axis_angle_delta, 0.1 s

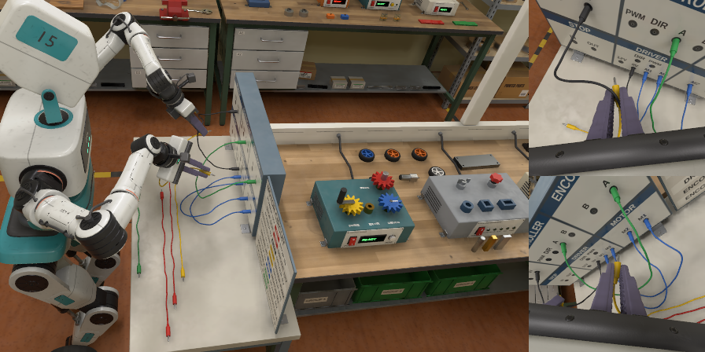R 490 -91 234, 65 33 -68, -38 -63 -67, 10. L 505 125 225, 54 10 -83, 44 -88 19, 11. Base. Camera 353 -1101 1204, 23 69 -68, 97 -19 13

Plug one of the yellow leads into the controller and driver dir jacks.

right position: 1.8 2.7 1.4; rotation: 0.54 -0.43 0.72 7.6; gripper: 0.0
left position: 2.2 -1.4 1.7; rotation: -0.13 -0.18 -0.98 8.2; gripper: 0.0
base: 0.0 0.0 0.0
